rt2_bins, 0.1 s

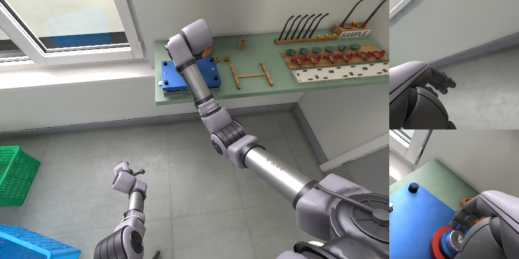R 671 -381 900, 0 0 -100, 86 -52 0, 51, tips 15 14 124, 23 79 125, 5 79 125, -12 42 56, -28 39 51. L 617 80 479, 0 0 -100, -100 0 0, 96, tips 15 12 123, 26 -105 124, 5 -106 125, -16 -106 122, -40 -102 103. Base. Camera 212 -41 1384, 39 -31 -87, -62 -78 0

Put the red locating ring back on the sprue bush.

0 128 128 126 128 128 128 161 128 128 128 128 128 128 128 128 128 128 128 128 128 128 128 128 128 128 128 128 128 0 128 128 128 128 128 128 128 128 128 128 128 128 128 128 128 128 128 128
